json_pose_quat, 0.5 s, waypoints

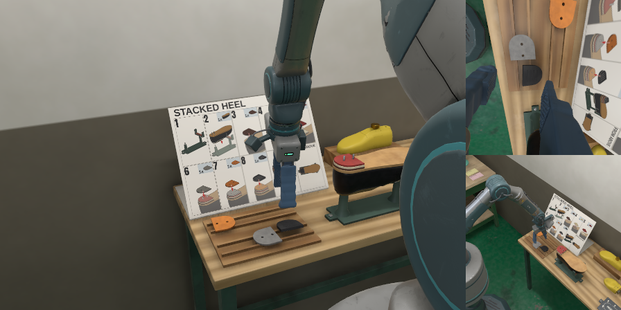R 539 -332 933, 15 -12 -98, 79 -58 19, 68. Camera 25 214 1345, 72 -57 -41, -63 -77 -4
{"arm": {"position": [0.539, -0.332, 0.933], "rotation": [0.087, 0.887, 0.452, 0.039], "gripper": 0.068}}

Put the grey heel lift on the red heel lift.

{"arm": {"position": [0.556, -0.287, 0.861], "rotation": [0.083, 0.807, 0.582, 0.058]}}
